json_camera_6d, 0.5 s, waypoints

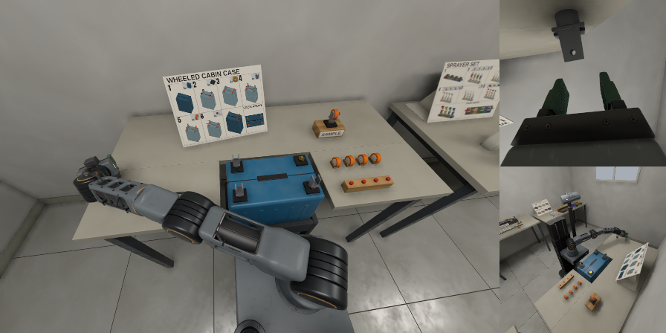R -552 -12 663, -52 -37 77, -83 44 -34, 53. Base. Head -5 52. Camera 609, 0 -62 -79
{"arm": {"position": [-0.552, -0.012, 0.663], "rotation": [0.212, 0.816, 0.538, -0.829, 0.442, -0.343], "gripper": 0.053}, "base": [0.000, 0.000, 0.000], "head": [-0.092, 0.908]}

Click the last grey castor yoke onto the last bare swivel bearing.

{"arm": {"position": [-0.548, 0.008, 0.686], "rotation": [0.195, 0.825, 0.531, -0.855, 0.408, -0.320], "gripper": 0.053}, "base": [0.000, 0.000, 0.000], "head": [-0.094, 0.908]}
